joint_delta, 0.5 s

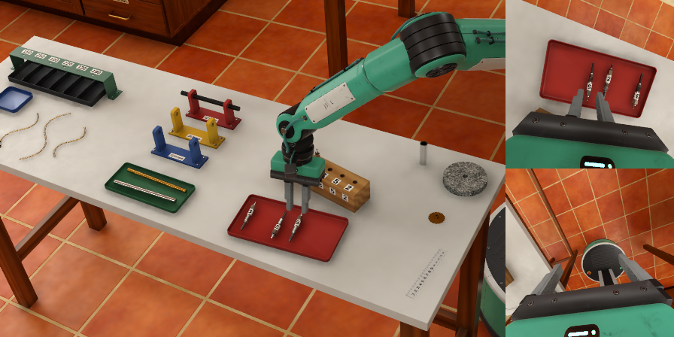R joints 108 6 -87 92 -72 94 -93, 492 97 267, 0 0 -100, 0 -100 0, 110. L joints -19 121 -27 93 109 -49 107, 405 732 56, -7 22 -97, 94 33 1, 24. Torso joints 562. Camera -501 1694 1398, 54 -50 -68, -75 -65 -12

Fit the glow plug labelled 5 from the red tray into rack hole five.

L453473526491470522524500
